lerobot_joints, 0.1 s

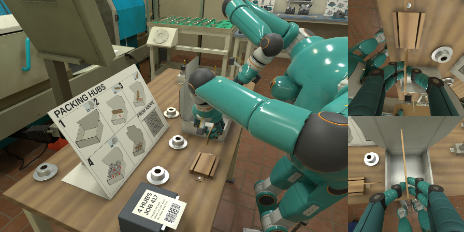R joints 125 34 -82 127 -89 95 45, 337 -18 1034, 43 -20 -88, -29 -95 7, 0, tips 0 -6 146, 12 8 146, -12 9 147. L joints 86 75 -67 111 -64 76 35, 407 168 982, -17 -38 -91, 95 -30 -5, 0, tips 0 8 145, 12 -7 146, -12 -8 147. Torso joints 464. Base. Camera 453 795 1422, 10 -85 -52, -99 -12 1
{"right_j1.pos": 125.2, "right_j2.pos": 33.9, "right_j3.pos": -82.5, "right_j4.pos": 127.3, "right_j5.pos": -89.0, "right_j6.pos": 95.2, "right_j7.pos": 44.7, "right_grip.pos": 0, "right_thumb_x.pos": 0.0, "right_thumb_y.pos": -6.3, "right_thumb_z.pos": 145.5, "right_index_x.pos": 11.5, "right_index_y.pos": 8.3, "right_index_z.pos": 146.5, "right_middle_x.pos": -11.5, "right_middle_y.pos": 8.9, "right_middle_z.pos": 146.7, "left_j1.pos": 86.2, "left_j2.pos": 74.9, "left_j3.pos": -66.6, "left_j4.pos": 110.7, "left_j5.pos": -63.8, "left_j6.pos": 75.8, "left_j7.pos": 35.3, "left_grip.pos": 0, "left_thumb_x.pos": 0.0, "left_thumb_y.pos": 7.6, "left_thumb_z.pos": 145.4, "left_index_x.pos": 11.5, "left_index_y.pos": -7.4, "left_index_z.pos": 146.2, "left_middle_x.pos": -11.5, "left_middle_y.pos": -7.6, "left_middle_z.pos": 146.6, "t1.pos": 464.2, "forward.pos": 0.0, "left.pos": 0.0, "turn_left.pos": 0.0}

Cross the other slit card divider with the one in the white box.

{"right_j1.pos": 125.5, "right_j2.pos": 34.0, "right_j3.pos": -82.3, "right_j4.pos": 127.4, "right_j5.pos": -88.9, "right_j6.pos": 95.4, "right_j7.pos": 44.8, "right_grip.pos": 0, "right_thumb_x.pos": 0.0, "right_thumb_y.pos": 6.6, "right_thumb_z.pos": 138.7, "right_index_x.pos": 11.5, "right_index_y.pos": -2.6, "right_index_z.pos": 141.5, "right_middle_x.pos": -11.5, "right_middle_y.pos": -1.0, "right_middle_z.pos": 142.3, "left_j1.pos": 89.5, "left_j2.pos": 68.3, "left_j3.pos": -68.2, "left_j4.pos": 109.6, "left_j5.pos": -65.9, "left_j6.pos": 74.3, "left_j7.pos": 41.2, "left_grip.pos": 0, "left_thumb_x.pos": 0.0, "left_thumb_y.pos": -5.2, "left_thumb_z.pos": 139.2, "left_index_x.pos": 11.5, "left_index_y.pos": 1.1, "left_index_z.pos": 142.5, "left_middle_x.pos": -11.5, "left_middle_y.pos": 2.8, "left_middle_z.pos": 142.2, "t1.pos": 463.3, "forward.pos": -0.1, "left.pos": 0.1, "turn_left.pos": 0.0}
